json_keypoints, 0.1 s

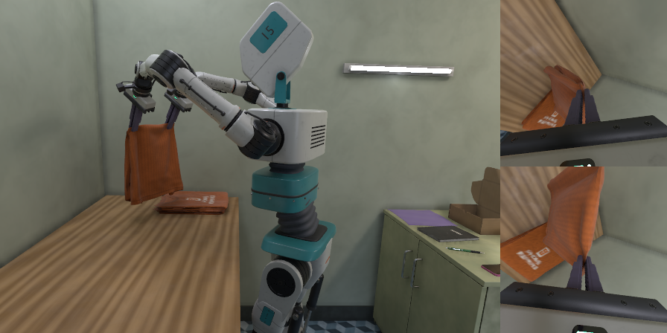R 653 -66 415, 54 -11 -84, 84 -1 54, 7. L 662 131 416, 53 -23 -82, 84 -1 54, 7. Base. Camera -357 1061 518, 45 -87 -19, -89 -46 3
{"right": {"points": [588.8, -52.7, 515.4, 641.8, -65.6, 407.6, 664.9, -66.0, 422.5]}, "left": {"points": [598.4, 158.6, 514.0, 672.9, 131.3, 423.0, 650.6, 131.6, 408.5]}, "base": [0.0, 0.0, 0.000]}

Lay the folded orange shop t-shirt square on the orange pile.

{"right": {"points": [611.1, -72.9, 506.8, 677.1, -83.4, 406.4, 696.6, -81.8, 422.2]}, "left": {"points": [604.7, 138.3, 508.7, 686.2, 116.1, 422.6, 666.4, 114.3, 407.9]}}
